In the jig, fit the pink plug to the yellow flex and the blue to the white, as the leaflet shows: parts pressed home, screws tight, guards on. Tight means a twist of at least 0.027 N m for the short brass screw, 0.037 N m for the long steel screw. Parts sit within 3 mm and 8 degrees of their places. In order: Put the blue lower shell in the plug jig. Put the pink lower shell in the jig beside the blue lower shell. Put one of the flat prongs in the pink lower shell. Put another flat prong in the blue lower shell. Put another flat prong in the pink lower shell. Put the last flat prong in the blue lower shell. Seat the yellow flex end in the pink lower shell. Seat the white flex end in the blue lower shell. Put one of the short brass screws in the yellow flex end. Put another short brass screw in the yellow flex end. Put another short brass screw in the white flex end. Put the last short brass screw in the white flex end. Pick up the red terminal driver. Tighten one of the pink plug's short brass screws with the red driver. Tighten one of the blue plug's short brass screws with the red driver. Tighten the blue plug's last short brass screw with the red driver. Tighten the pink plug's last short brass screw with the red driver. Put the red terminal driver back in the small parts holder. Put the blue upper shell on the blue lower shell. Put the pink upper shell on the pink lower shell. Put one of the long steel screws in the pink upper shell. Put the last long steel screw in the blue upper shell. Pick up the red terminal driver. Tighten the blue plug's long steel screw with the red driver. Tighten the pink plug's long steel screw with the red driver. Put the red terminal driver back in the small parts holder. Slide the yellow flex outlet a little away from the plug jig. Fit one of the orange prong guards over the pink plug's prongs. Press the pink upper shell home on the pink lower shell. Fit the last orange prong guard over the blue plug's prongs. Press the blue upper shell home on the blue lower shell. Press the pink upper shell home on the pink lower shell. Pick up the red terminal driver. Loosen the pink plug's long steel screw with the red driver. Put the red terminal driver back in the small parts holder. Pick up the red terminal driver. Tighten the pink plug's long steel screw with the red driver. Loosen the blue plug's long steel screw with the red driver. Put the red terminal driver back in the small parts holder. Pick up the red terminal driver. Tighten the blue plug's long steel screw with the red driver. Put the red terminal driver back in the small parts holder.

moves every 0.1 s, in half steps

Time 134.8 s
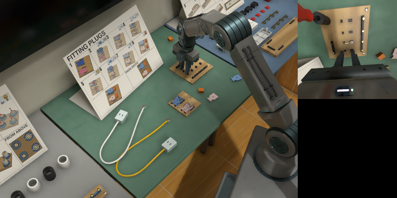C550 R534788536500600500571500430023e560680468

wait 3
R500496500
R500492500
R500486500
R501480496500502500500
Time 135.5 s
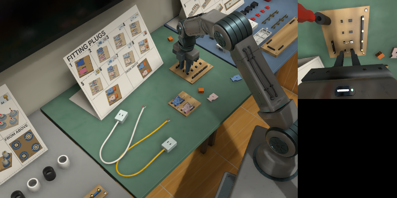C550 R534787536500600500571500430023e560679467

R502472486500514500500
R502466469500530500500
R502472444500556500500
R504484419501580498500
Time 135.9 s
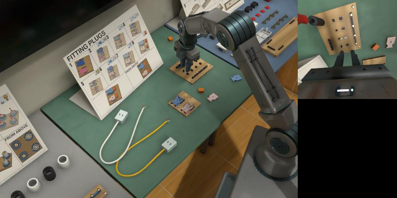C550 R534781530499600500555501416023e560674461

R506492399501598498500
R507496389500608500500
R508500387500612500500
R507502391498610499500
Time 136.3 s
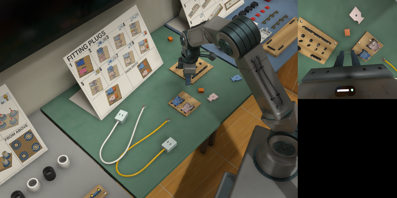C550 R535780508499600501484501401023e559666443

R506508405498596499500
R505516422500578500500
R504524449501552498500
R501528473501528498500
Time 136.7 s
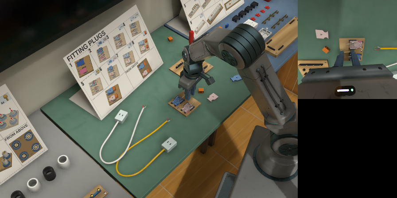C550 R536783491499600501434500425023e558664431

R501520492498512499500
hold
hold
hold
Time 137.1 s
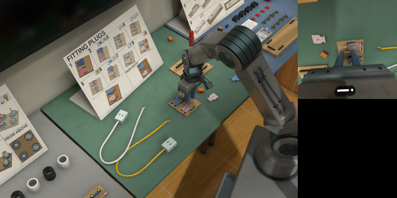C550 R536786490500600500430500429023e556665431

hold
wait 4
R501508498502500501500e502500507
R503518499e499504510
R502518501
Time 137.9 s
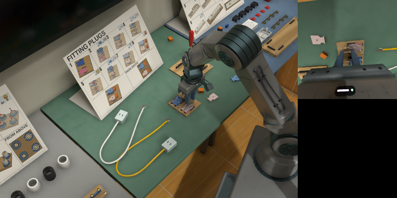C550 R536788490499600501430500429023e556665432

R500514500
R500510500
R500508500
R500506500
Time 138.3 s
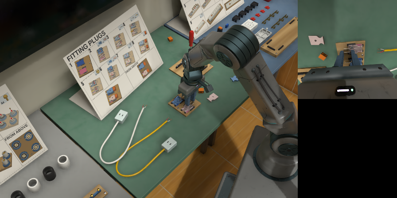C550 R536789490499600501430500429023e555666433

hold
hold
R500502500
R500500500
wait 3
R500500500500500500514
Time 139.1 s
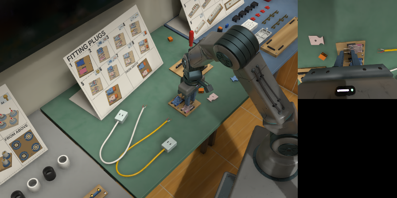C550 R536789490499600501430501429023e555666433

R500500500500500500507
hold
hold
R500498500
R500494500
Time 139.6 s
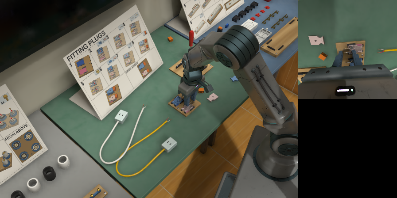C550 R536789490500600501430501429030e555666433

R500490500
R500484500
R501476504500496500500
R501466515500486500500
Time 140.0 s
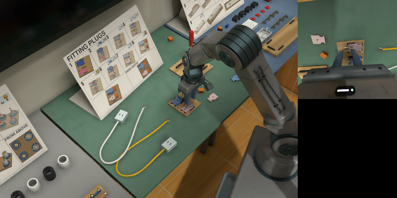C550 R536786490499600501430501428030e557664432

R501466534500470500504
R502472558500450500500
R503484581500430500500
R504494596498416499500
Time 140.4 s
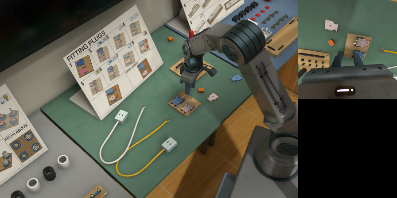C550 R536781499499600501451501413034e560664438

R506498603498408499500
R507500606500406500500
R505500605502406501500
R504502602502408501500
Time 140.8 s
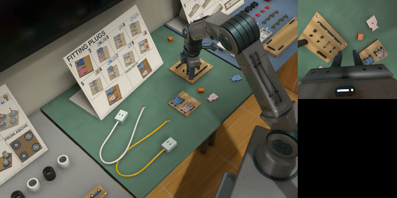C550 R538780520500600500514501401034e561670454

R503506592500418500500
R504512577500430500500
R502516558500450500500
R501520534500470500500
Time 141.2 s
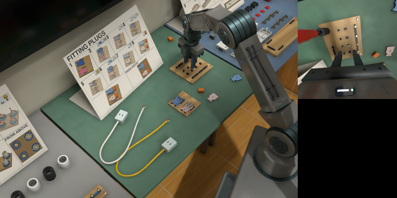C550 R539782539500600500566500425034e563678467

R501518515502484501500
R501510504
hold
R500500500
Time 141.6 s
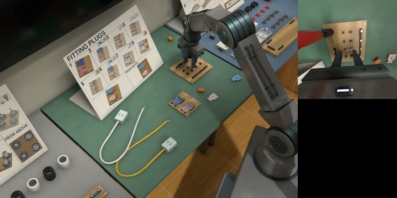C550 R539785541500600501571501430034e563679470

hold
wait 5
R500512500
R498522499
R498522499
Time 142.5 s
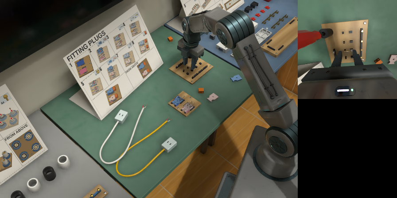C550 R539787541500600501571501430034e562680470

R500510500
hold
hold
R500500500500500500466
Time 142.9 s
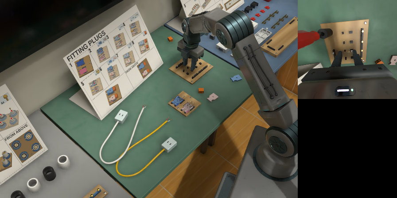C550 R539788541500600501571501430034e562681471

hold
hold
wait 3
R500496500
R500492500
